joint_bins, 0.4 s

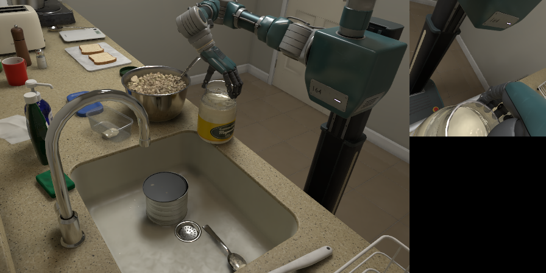R joints 115 78 -106 121 135 -89 -80, 322 -220 348, 0 0 -100, -56 83 0, 92, tips 18 -11 123, 22 95 125, 4 96 126, -13 92 122, -27 89 109. Torso joints 720. Camera 942 526 824, -50 -66 -56, -82 57 7

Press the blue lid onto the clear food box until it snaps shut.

128 129 128 128 128 128 128 255 130 111 119 128 144 122 128 142 124 128 146 123 128 146 118 128
